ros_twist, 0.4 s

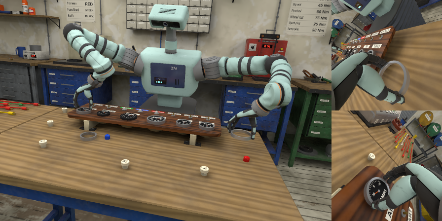R 432 -318 85, 0 0 -100, -2 -100 0, 54, tips 13 6 105, 20 73 106, 6 72 106. L 465 367 65, 0 0 -100, 51 86 0, 74, tips 13 2 104, 20 -85 105, 6 -84 105. Base. Camera 1295 215 390, -94 -17 -30, -20 98 6

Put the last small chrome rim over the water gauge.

right_twist: {linear: {x: 0.105, y: 0.073, z: 0.039}, angular: {x: 0.00, y: 0.01, z: -0.29}}
right_gripper: {position: 0.079}
right_thumb: {thumb_x: 0.000, thumb_y: -0.014, thumb_z: -0.003}
right_index: {index_x: 0.000, index_y: 0.012, index_z: -0.002}
right_middle: {middle_x: 0.000, middle_y: 0.015, middle_z: 0.000}
left_twist: {linear: {x: -0.021, y: -0.274, z: 0.090}, angular: {x: 0.00, y: 0.00, z: 0.00}}
left_gripper: {position: 0.059}
left_thumb: {thumb_x: 0.000, thumb_y: 0.000, thumb_z: 0.000}
left_index: {index_x: 0.000, index_y: 0.000, index_z: 0.000}
left_middle: {middle_x: 0.000, middle_y: 0.000, middle_z: 0.000}
cmd_vel: {linear: {x: 0.000, y: 0.000}, angular: {z: 0.000}}
